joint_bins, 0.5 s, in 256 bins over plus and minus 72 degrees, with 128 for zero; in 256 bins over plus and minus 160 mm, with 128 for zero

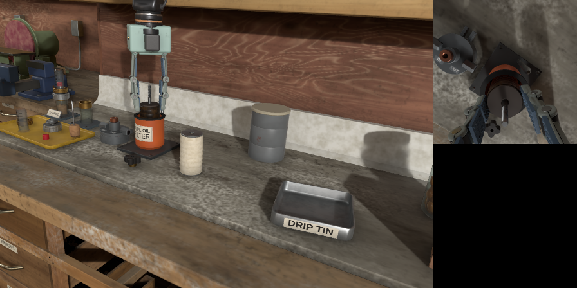R joints -25 52 16 64 -14 66 -35, 558 349 126, 0 0 -100, 97 -25 0, 49. Torso joints 411. Base. Camera 197 -452 342, 55 76 -35, 82 -57 6

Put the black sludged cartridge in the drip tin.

128 121 129 116 130 147 126 73 128 128 128 128
